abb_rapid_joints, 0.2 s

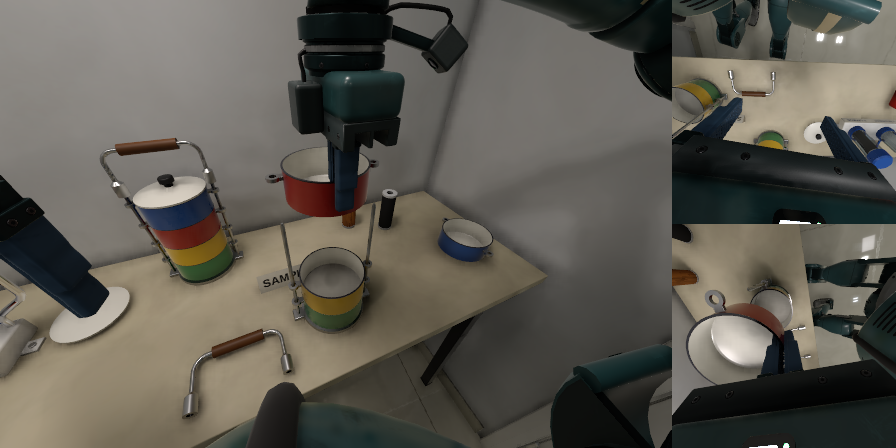R joints 130 28 -89 105 129 -99 -19, 330 -68 267, 1 0 -100, -99 -17 -1, 4. L joints 149 56 -99 127 -39 102 -106, 241 198 263, 0 0 -100, 0 100 0, 110. Torso joints 258. Base. Camera 114 -17 399, 78 -16 -61, -20 -98 0
T_ROB_R: MoveAbsJ [129.7,27.7,-88.6,105.0,129.1,-99.3,-18.9], vmax, fine, tool0;
T_ROB_R: g_MoveTo 3.7;
T_ROB_L: MoveAbsJ [149.1,55.8,-99.0,127.3,-39.1,101.6,-105.7], vmax, fine, tool0;
T_ROB_L: g_MoveTo 110.0;
Set_torso [258.4];
Set_base [0.0,0.0,0.0];

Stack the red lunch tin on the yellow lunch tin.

T_ROB_R: MoveAbsJ [130.1,28.7,-88.3,107.8,130.1,-98.3,-16.3], vmax, fine, tool0;
T_ROB_R: g_MoveTo 0.0;
T_ROB_L: MoveAbsJ [149.2,55.8,-99.0,127.3,-39.1,101.6,-105.7], vmax, fine, tool0;
Set_base [0.0,0.1,0.0];
